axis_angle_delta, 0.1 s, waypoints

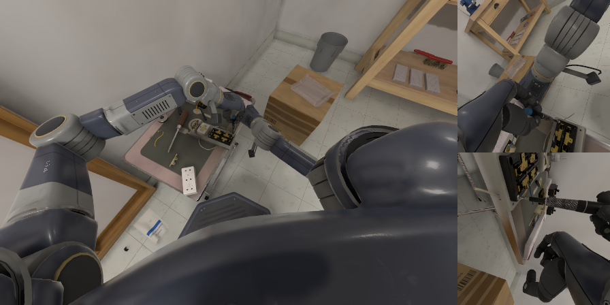R 490 -270 522, 52 -62 -59, 77 64 0, 13, tips 18 27 106, 18 67 108, 7 44 74, -10 40 66, -21 39 59. L 437 -152 606, 5 -4 -100, -7 100 -4, 4, tips 11 -37 124, 23 -53 125, 6 -59 126, -10 -43 56, -22 -42 51. Camera 91 -20 1083, 42 -13 -90, -31 -95 0

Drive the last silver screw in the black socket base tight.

right position: 0.0 0.0 0.1; rotation: 0.00 0.13 -0.99 0.9; gripper: 1.4; thumb: 0.0 0.0 0.0; middle: 0.0 0.0 0.0; ring: 0.0 0.0 0.0; little: 0.0 0.1 -0.1
left position: 0.0 -0.1 0.0; rotation: -0.04 0.02 1.00 10.7; gripper: 0.0; thumb: 0.2 -1.5 -0.5; index: -0.1 0.3 -0.1; middle: 0.0 0.9 -0.4; ring: 0.1 0.1 0.0; little: 0.1 0.1 0.1
